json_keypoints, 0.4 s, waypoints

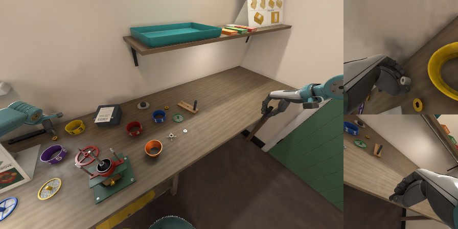R 530 -424 172, 0 0 -100, 96 28 0, 7, tips 15 34 124, 24 56 126, 7 56 125. L 540 655 25, -14 15 -98, -71 -71 0, 33, tips 15 -23 125, 24 -70 125, 7 -71 125. Base. Head 0 45. Camera 166 0 524, 71 0 -71, 0 -100 0
{"right": {"points": [530.3, -423.9, 291.7, 517.5, -427.3, 171.7, 543.4, -419.8, 171.8], "thumb": [15.1, 34.0, 124.4], "index": [24.4, 55.9, 126.1], "middle": [6.7, 55.9, 125.5]}, "left": {"points": [557.4, 637.3, 142.9, 521.7, 636.3, 25.3, 559.2, 673.6, 25.5], "thumb": [15.3, -22.8, 124.5], "index": [24.1, -70.4, 125.3], "middle": [6.7, -70.9, 125.1]}, "base": [0.0, 0.0, 0.000], "head": [0.001, 0.785]}

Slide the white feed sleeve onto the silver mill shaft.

{"right": {"points": [530.3, -424.0, 291.8, 520.8, -426.4, 171.7, 540.1, -420.9, 171.8], "thumb": [16.0, 42.9, 121.8], "index": [22.8, 49.8, 124.1], "middle": [6.5, 52.1, 123.9]}, "left": {"points": [557.3, 637.7, 142.0, 525.4, 640.3, 24.5, 555.4, 670.3, 24.6], "thumb": [15.3, -28.8, 124.5], "index": [24.1, -65.4, 125.3], "middle": [6.7, -65.9, 125.1]}, "base": [0.0, -0.2, 0.000]}
